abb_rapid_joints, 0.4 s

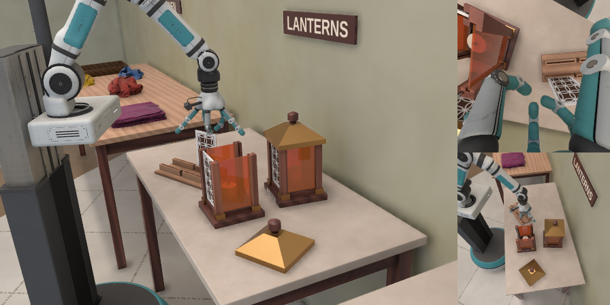R joints -11 24 117 3 40 -73, 507 100 229, -3 3 -100, 14 99 2, 24, tips 0 -20 133, 113 -37 129, 12 16 133, -12 16 133, -113 -36 129. Torso joints 756. Base. Camera 663 -1412 730, -6 93 -36, 100 4 -7
MoveAbsJ [-11.4,23.8,117.2,3.0,40.4,-72.9], vmax, fine, tool0;
g_MoveTo 23.6;
Set_thumb [0.0,-19.7,132.6];
Set_index [113.0,-36.6,129.0];
Set_middle [11.8,15.9,132.8];
Set_ring [-11.9,15.9,132.6];
Set_little [-112.7,-36.2,129.5];
Set_torso [755.9];
Set_base [0.0,0.0,0.0];

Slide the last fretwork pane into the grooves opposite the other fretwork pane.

MoveAbsJ [-21.5,24.3,117.8,1.9,38.3,-44.2], vmax, fine, tool0;
Set_thumb [0.0,-19.2,132.6];
Set_index [112.3,-36.5,129.2];
Set_middle [11.2,15.2,132.7];
Set_ring [-11.5,15.2,133.3];
Set_little [-111.9,-36.2,130.0];
